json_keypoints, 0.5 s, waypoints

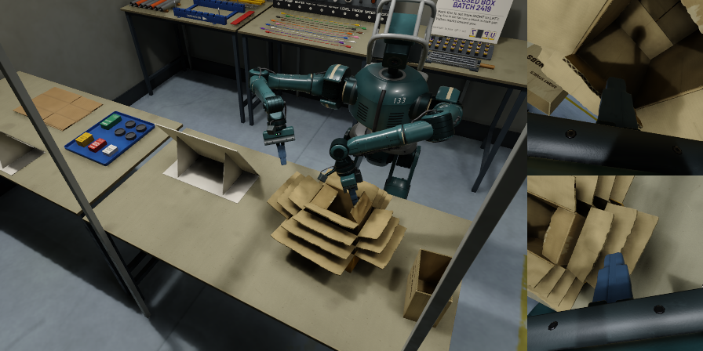R 475 -241 276, 35 37 -86, 51 -84 -15, 0. L 483 46 205, 14 43 -89, -88 -35 -31, 0. Base. Camera 1374 221 1170, -62 -38 -69, -49 87 -4
{"right": {"points": [432.3, -285.0, 379.0, 469.6, -232.6, 277.2, 479.9, -249.5, 274.2]}, "left": {"points": [466.1, -6.2, 311.8, 474.4, 42.2, 201.9, 492.1, 49.2, 208.1]}, "base": [0.0, 0.0, 0.000]}

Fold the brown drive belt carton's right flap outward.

{"right": {"points": [433.6, -276.5, 379.0, 469.7, -226.0, 275.8, 480.3, -243.3, 273.1]}, "left": {"points": [477.1, 85.3, 329.4, 480.9, 96.3, 209.5, 499.0, 104.8, 212.6]}, "base": [0.1, 0.0, 0.000]}
